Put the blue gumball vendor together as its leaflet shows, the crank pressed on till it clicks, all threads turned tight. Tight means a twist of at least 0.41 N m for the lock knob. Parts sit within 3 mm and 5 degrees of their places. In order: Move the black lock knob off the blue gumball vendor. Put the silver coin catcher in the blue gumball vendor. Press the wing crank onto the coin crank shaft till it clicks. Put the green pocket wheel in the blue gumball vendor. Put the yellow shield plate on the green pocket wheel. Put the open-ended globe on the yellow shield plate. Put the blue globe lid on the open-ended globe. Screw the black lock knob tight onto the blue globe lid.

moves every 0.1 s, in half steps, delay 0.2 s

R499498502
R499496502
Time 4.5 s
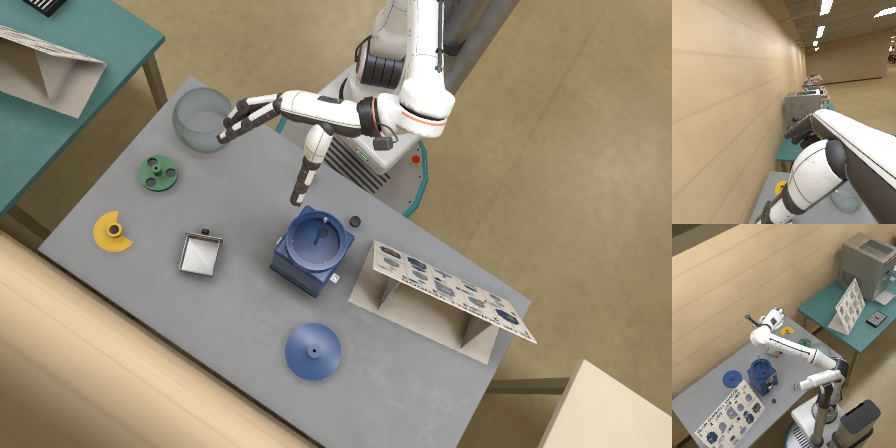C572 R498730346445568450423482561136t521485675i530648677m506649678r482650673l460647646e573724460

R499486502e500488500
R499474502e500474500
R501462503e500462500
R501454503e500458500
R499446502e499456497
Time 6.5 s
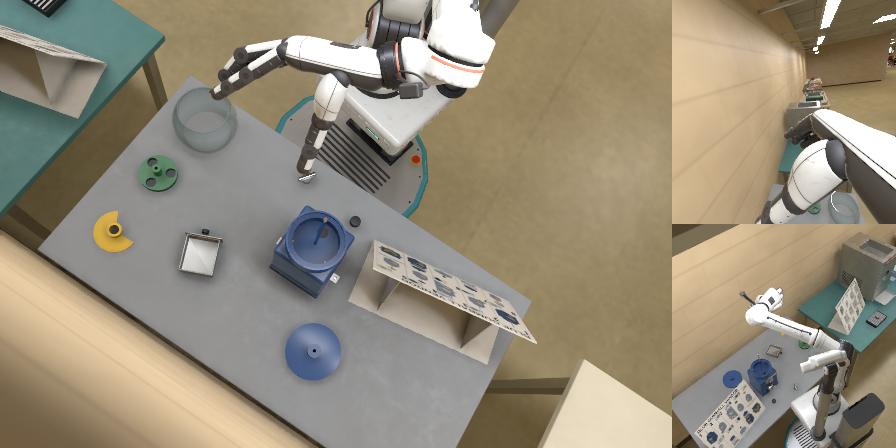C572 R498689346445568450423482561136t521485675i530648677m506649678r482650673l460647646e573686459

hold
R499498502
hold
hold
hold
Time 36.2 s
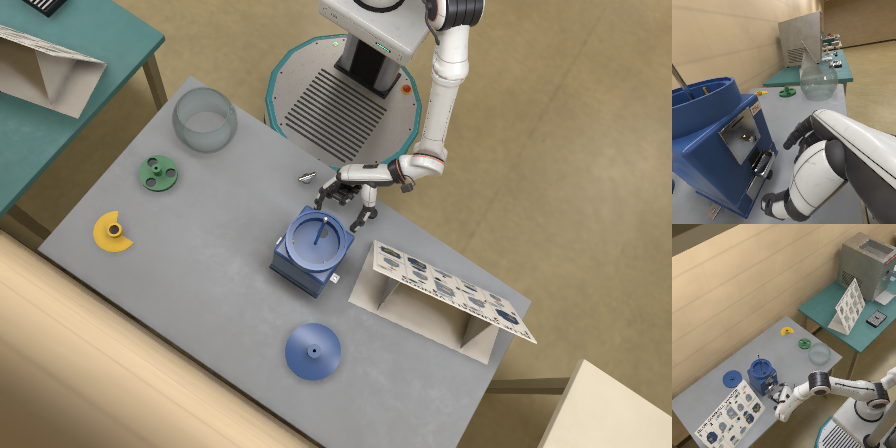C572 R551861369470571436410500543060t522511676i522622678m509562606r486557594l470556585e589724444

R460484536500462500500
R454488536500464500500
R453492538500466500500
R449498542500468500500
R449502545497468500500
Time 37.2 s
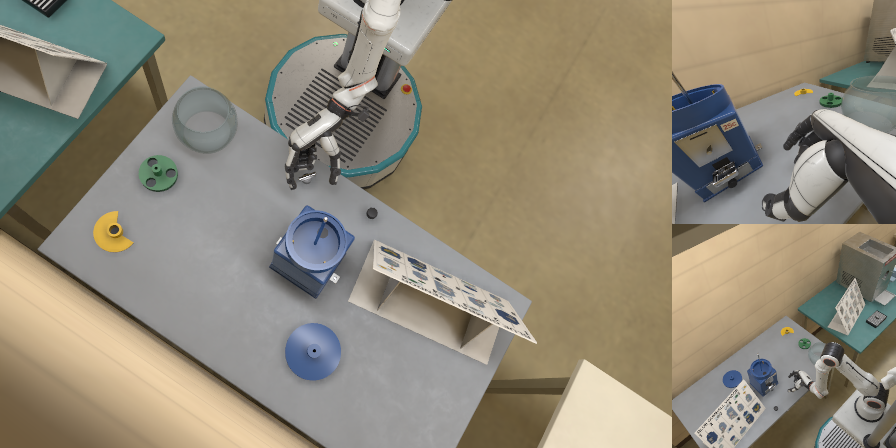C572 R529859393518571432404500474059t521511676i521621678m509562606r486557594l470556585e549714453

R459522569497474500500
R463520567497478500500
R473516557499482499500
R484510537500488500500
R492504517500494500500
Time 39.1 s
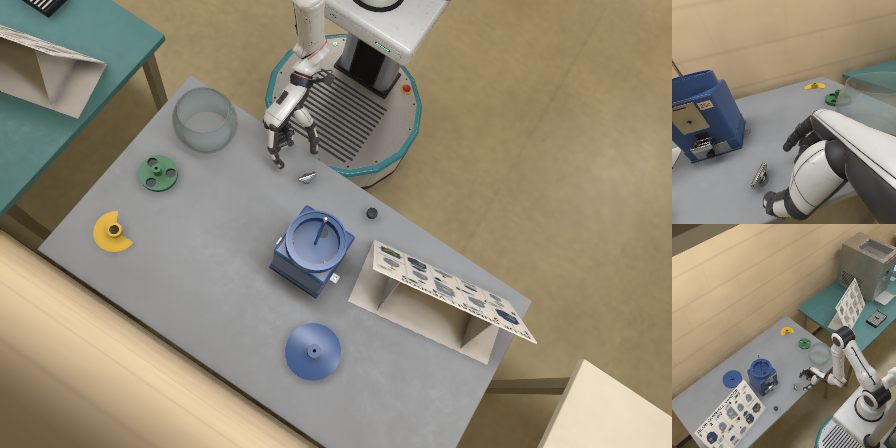C572 R524867407532570436410501456051t521516676i521616678m509562606r486557594l470556585e527723456

R516522474t500504500i500495500
R508512486t500504500i500495500
Rt500504500i500495500
Rt500504500i500495500
R500498503t500504500i500496500
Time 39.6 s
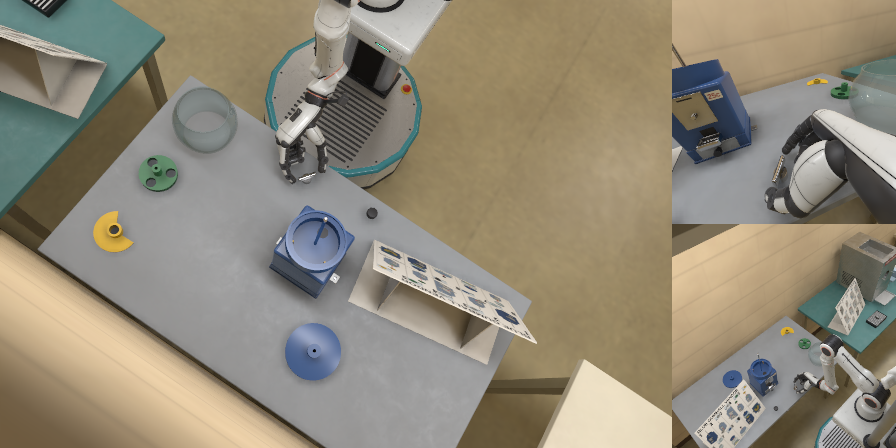C572 R529872399529570435408500460041t521523676i522608678m509562606r486557594l470556585e534728448

Rt500505500i500496500
Rt500505500i500496500
Rt500504500i500496500
Rt500506499i500494499m500500499r500500499
Rt501520496i502480495m500500496r500501496l500500497
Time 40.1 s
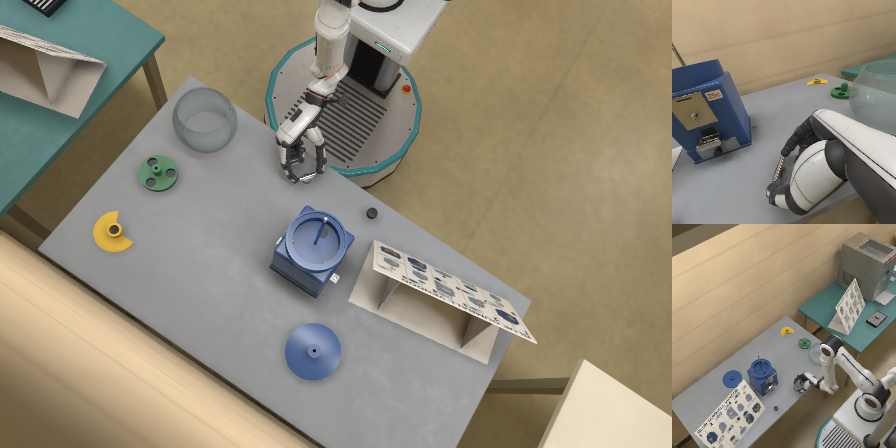C572 R529872400528570435408500460032t521529677i521603678m509562605r486557594l470556585e534728448

Rt503534491i504466490m500499495r500500496l500500496
Rt503539489i505463488m500500495r500500496
Rt504539489i506462488m500500495r500500496l501501496
R500494503i506462488m500500495r500500496
R500472503m500500496r500501496l501501497
R499448501500498503500m500500496r499501496l500501497
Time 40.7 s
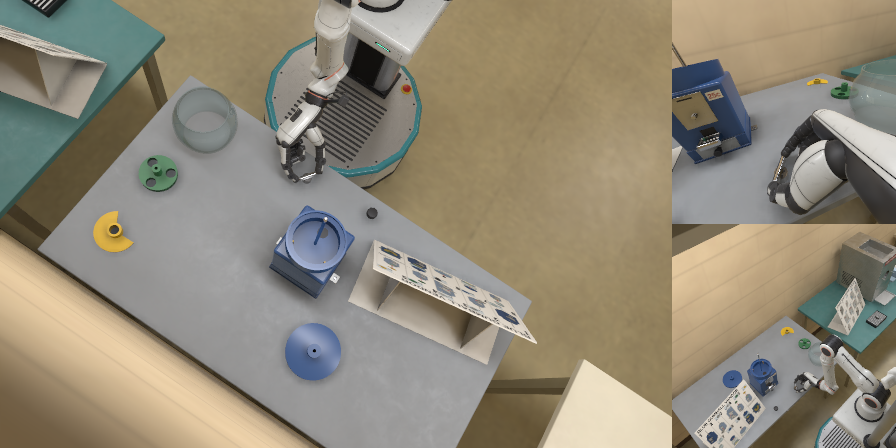C572 R529872400528570435408500460029t521530676i523601678m509561597r486557587l470557579e534728449

R497446497503488514500m500500496r499501496l500501497
R497458494503476525500t504539488m500500496r499501496l500501497
R500468492502468535500m500501497r500501497l500501497
R504474490501462540500
R511478486502460541500m500502498r500502498l500501498
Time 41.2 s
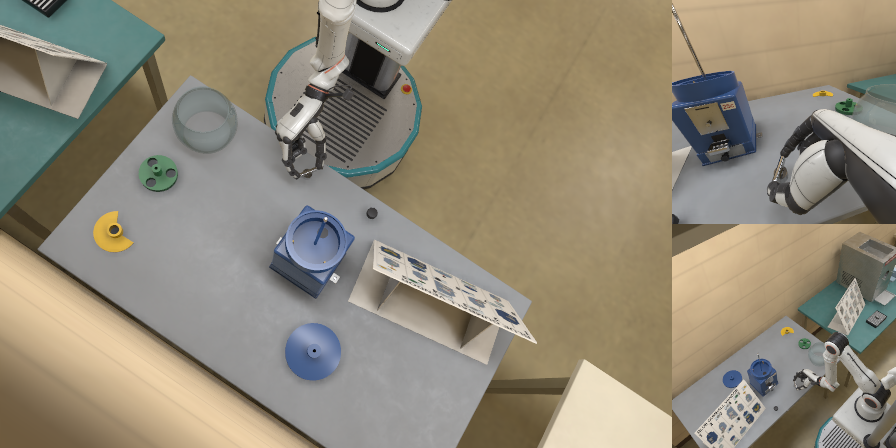C572 R528861399526575440415489449029t521531676i522601678m509561591r486558582l469558574e536716456

R514482483504462542500
R519486483502462544500
R524488481501460542500
R528490480502460541500
R532490478502462541500
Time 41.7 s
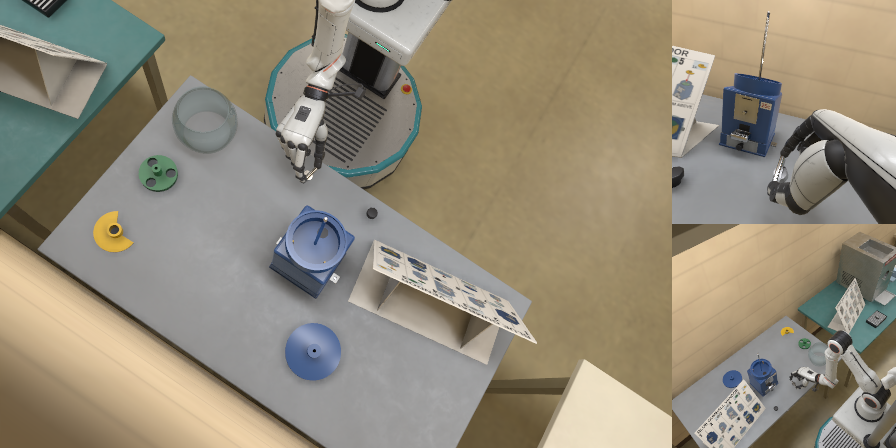C572 R532857394511586450453460421030t521531676i522601678m509564589r486560580l469560572e538714458

R535492478502462541500
R533492477502462541500
R536492474502460541500
R538490472502460541500
R536490471504462542500
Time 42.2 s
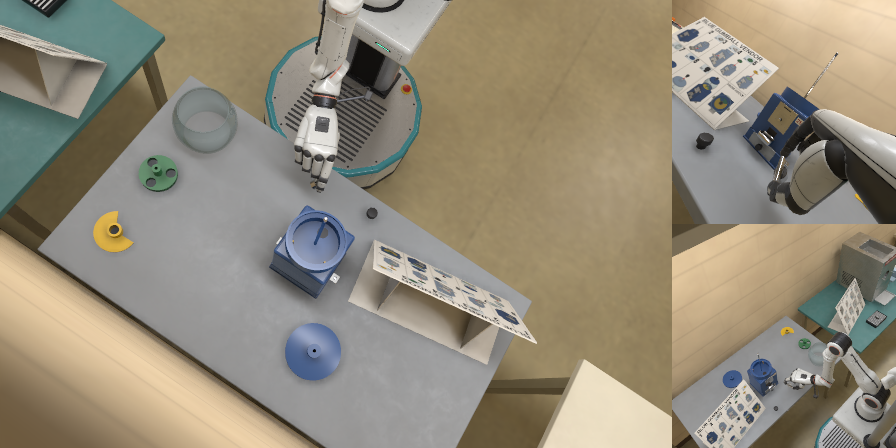C572 R539856388494589454497454411030t521531676i522601678m509564589r486560580l469560572e544711458

R535490470504462542500
R533486468502462541500
R529484467502462541500
R526480467504462540500
R523476464504460540500
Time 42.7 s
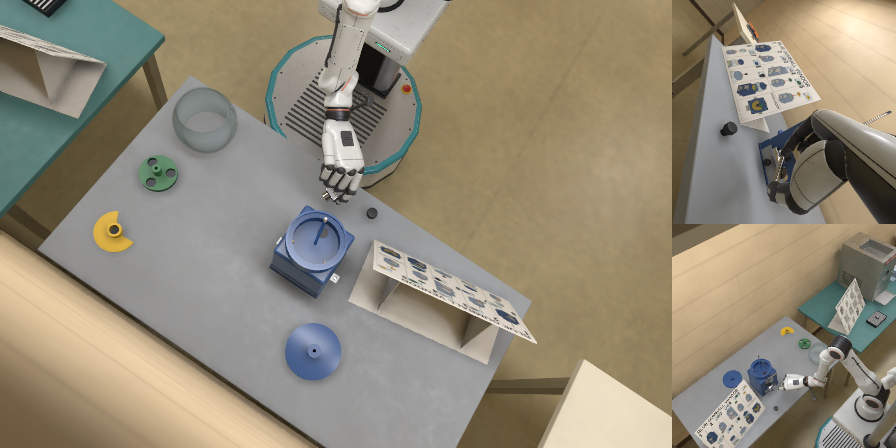C572 R548853378473583451550468420030t522531676i522601678m509564589r486560580l469560572e552707458

R516474466504462540500
R512470464502464538500
R508472472504472531500
R504476479502480521500
R500486492500488511500
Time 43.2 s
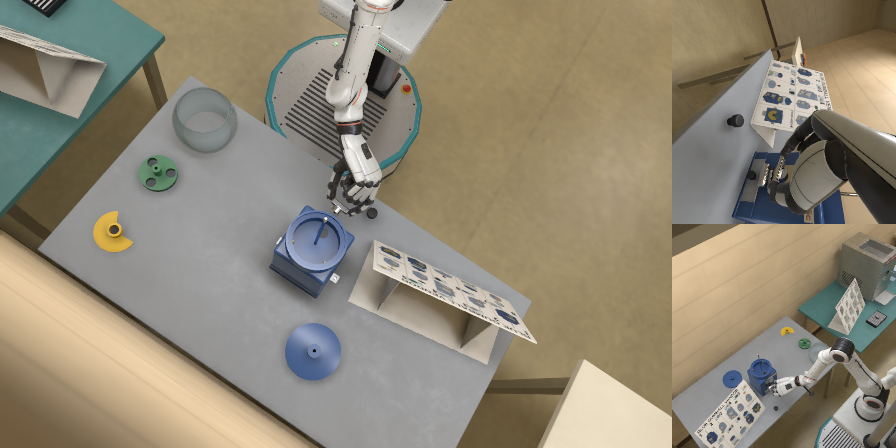C572 R552846368462572443581496441030t522531676i522601678m509564589r486560580l469560572e557703462

R499494499
hold
hold
hold
hold
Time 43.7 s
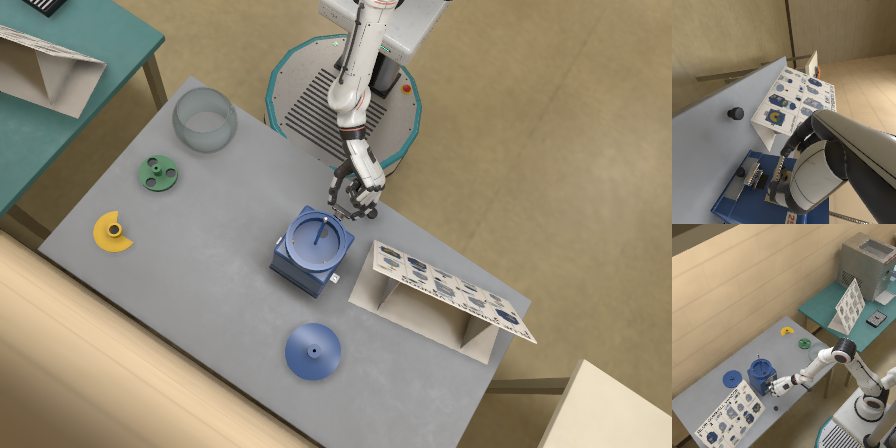C572 R552844366461571441584500446030t522531676i522601678m509564589r486560580l469560572e558702463

hold
R499496504
hold
R500498503
hold
R500498503
R496498502t505539489r499501499
R487498496
R484498493
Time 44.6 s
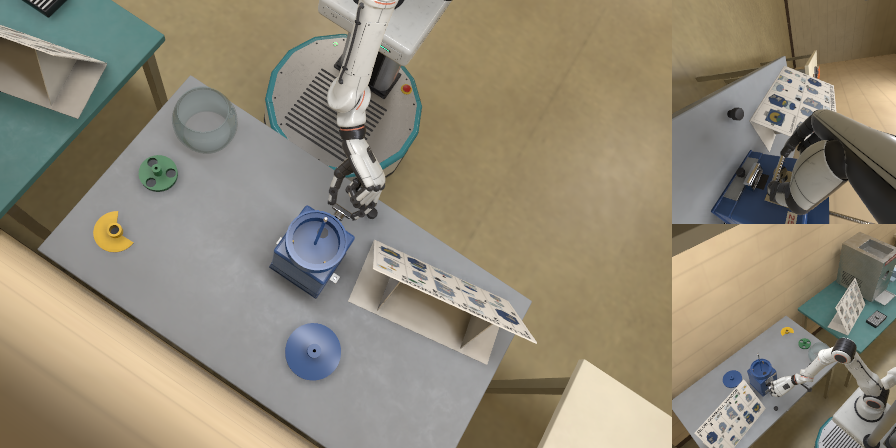C572 R552844366461571441584500446030t522531676i522601678m509564589r486560580l469560572e558702463

R489498495500500497500
R494498497
R494498494500500500500
R494498492
R491498489
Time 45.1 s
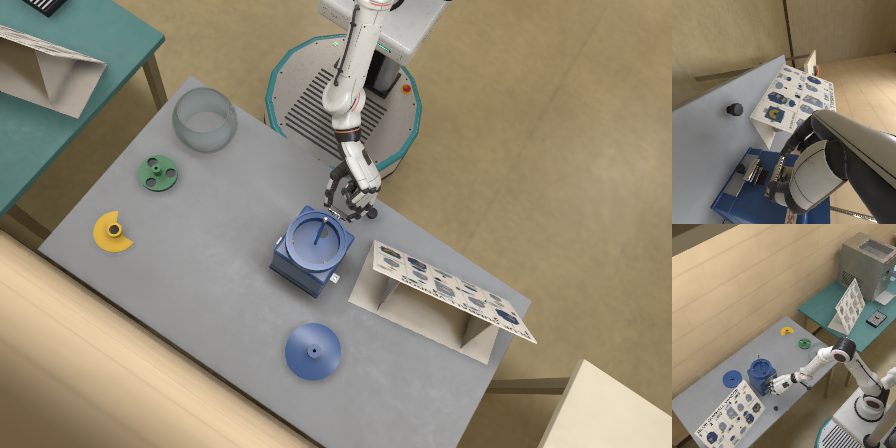C572 R550844364462571441584499446030t523531676i522601678m509564589r485561579l469560572e556703462

R491498492
hold
Rt499539488r500501500
hold
hold
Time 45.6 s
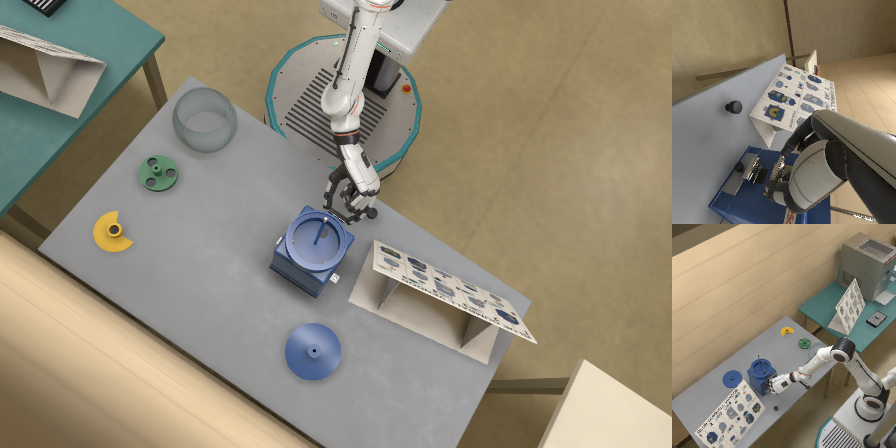C572 R549844363462571441584500446030t526531676i522601678m509564589r486561579l469560572e556703462

R494496497
R497498500
R499498499
R500500497
R500496497t499538489
R499494499
R496492499
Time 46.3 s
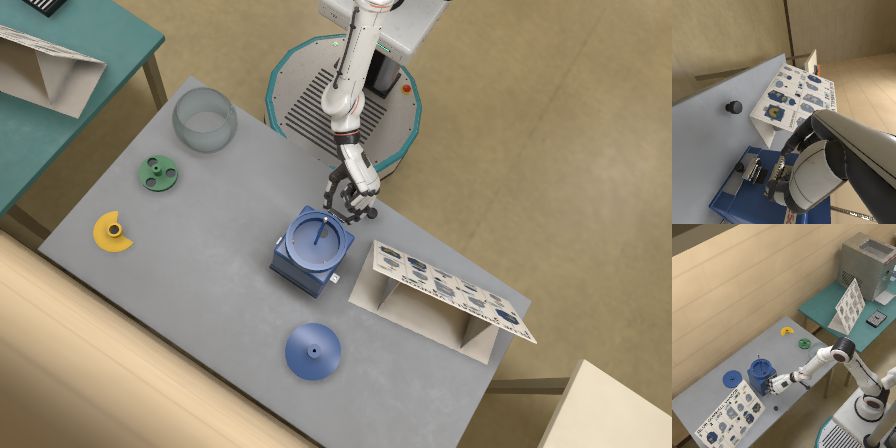C572 R549845363462571441584500446030t525531676i522601678m509564589r486561579l469560572e556703462

R494494500
R493496502
R492498500
R492500500
R494502500
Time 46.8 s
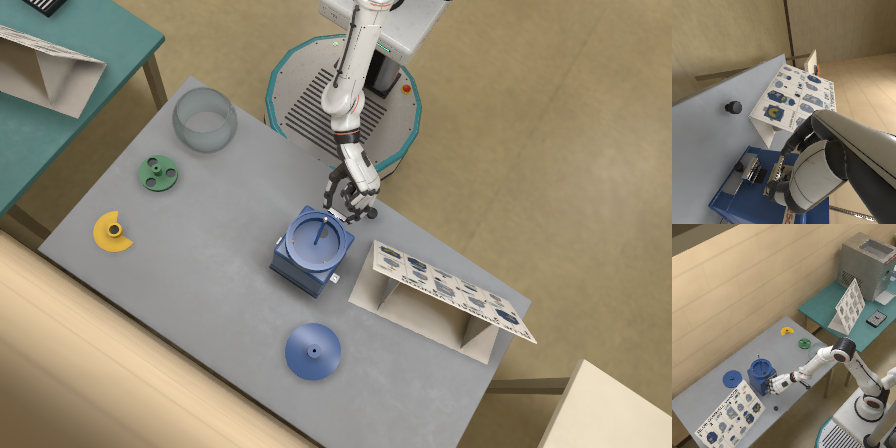C572 R549844363462571441584500446030t523531676i522601678m509564589r486561579l469560572e556703462

R499504499
R503502500
R503498500
R506496500
R503496500
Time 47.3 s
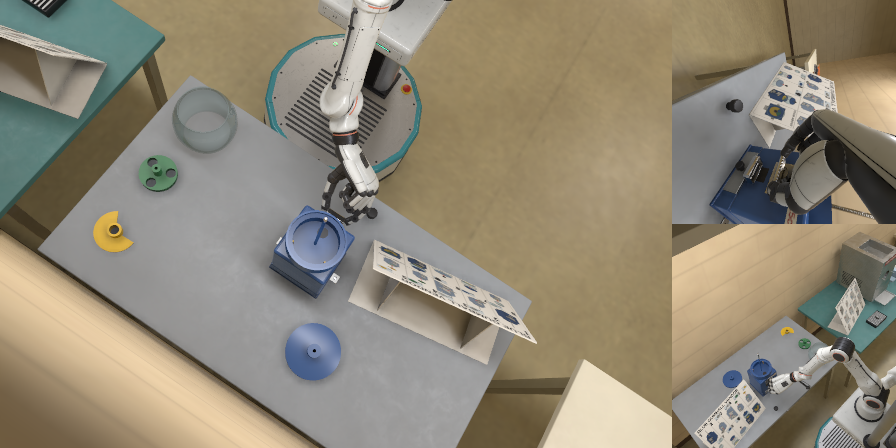C572 R548845363462571441584500445030t521531676i522601678m509564589r486561579l469560572e555704461

R500494503
R499494499
R496496496
hold
hold
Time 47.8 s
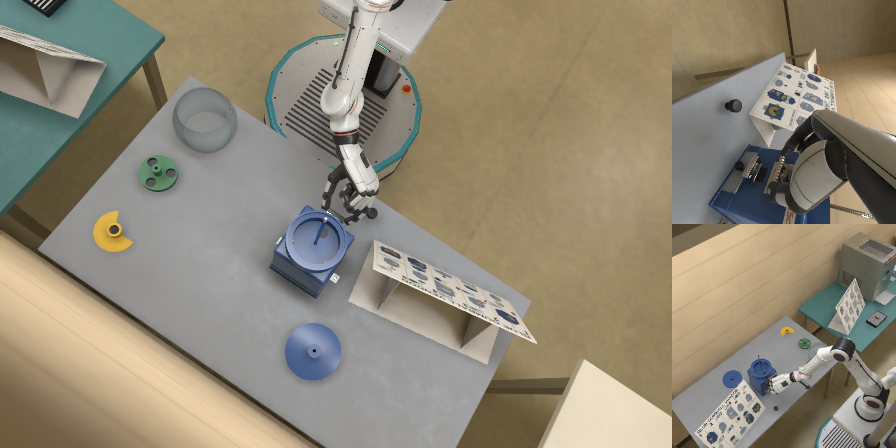C572 R548844363462571441584500445030t521530676i522600678m509564589r486561579l469560572e555704462

hold
R497498497
R493498496
R493498493
R491498492
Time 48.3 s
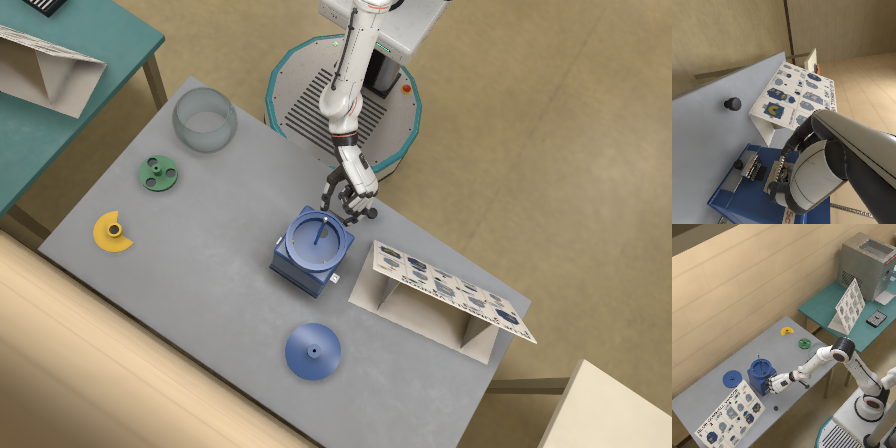C572 R548844362462571441584500446030t522531676i522601678m509564589r486561579l469560572e555704461

R491498489
R488498486
R485498483
R485498481t502539488
hold
